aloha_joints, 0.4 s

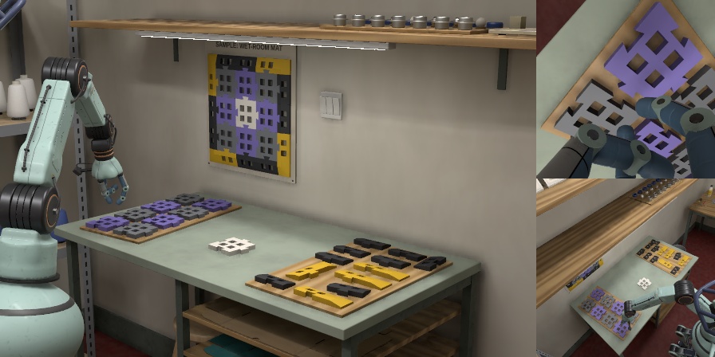R joints -24 23 95 -11 43 26, 499 206 105, 18 2 -98, 98 8 18, 29, tips 0 29 102, 17 10 147, -17 10 147. Torso joints 195. Base. Camera -1364 -1417 749, 85 48 -23, 49 -87 0
[-0.413, 0.401, 1.660, -0.194, 0.744, 0.447, 0.20, 0.000, 0.029, 0.102, 0.017, 0.010, 0.147, -0.017, 0.010, 0.147, 0.195, 0.000, 0.000, 0.000]

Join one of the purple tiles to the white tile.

[-0.487, 0.544, 1.513, -0.287, 0.759, 0.761, 0.20, 0.000, 0.029, 0.102, 0.017, 0.009, 0.146, -0.017, 0.009, 0.146, 0.195, 0.000, 0.000, 0.000]
